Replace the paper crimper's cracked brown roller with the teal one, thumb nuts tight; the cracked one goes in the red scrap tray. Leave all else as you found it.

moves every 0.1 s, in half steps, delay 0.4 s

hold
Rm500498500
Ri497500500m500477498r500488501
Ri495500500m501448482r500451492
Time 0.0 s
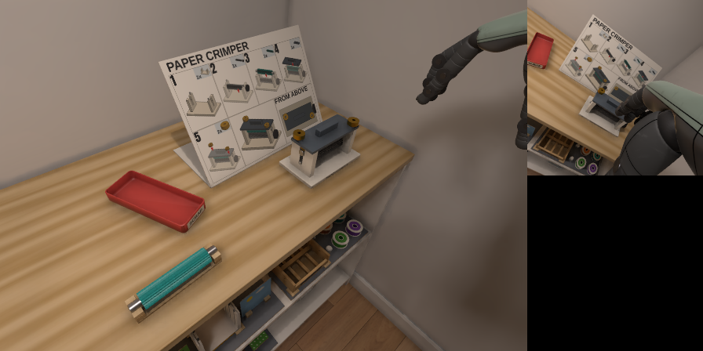C544 R569549339500600500443500582115t519487648i527625649m505626650r484626645e567551260

Ri493500499m502435455r502429465
Rm502451449r503438437
Rm502478463r503470443
hold
Rm501498492r500500491
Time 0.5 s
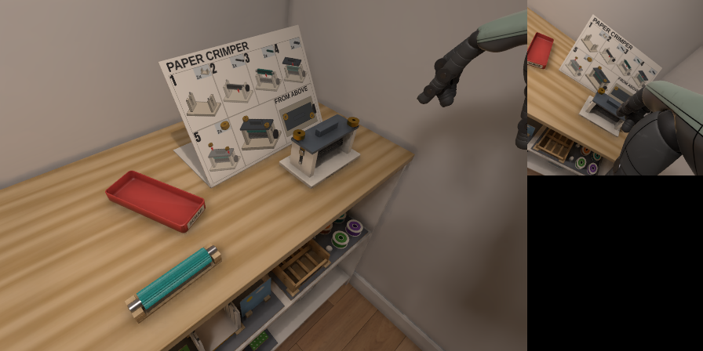C544 R569549339500600500443500582100t519487648i524625649m506588641r483594644e567551260

Ri499500500m500500494r500500498
R484502498500498500500t500503501i500497500
R460508495500496500500t500507501i500494500
R432514491500492500500t500510501i500491500
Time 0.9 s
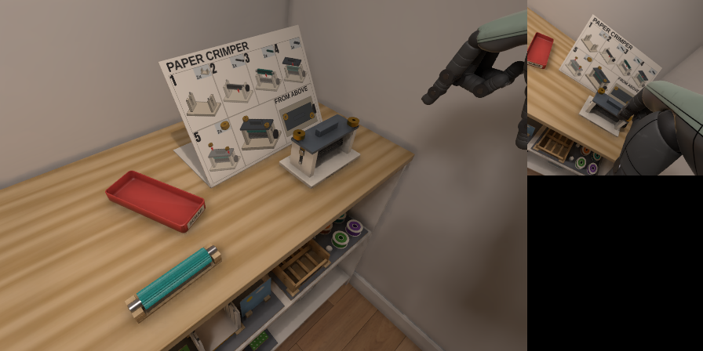C544 R569549339500600500443500582081t520487647i520621650m508553595r486548581e567551260

R412516488500488500500t500511501i500491500
R402518488500488500500t500511500i500490500
R398518488500488500500t500511500i500489500
R398520486500488500500t500510500i500489500
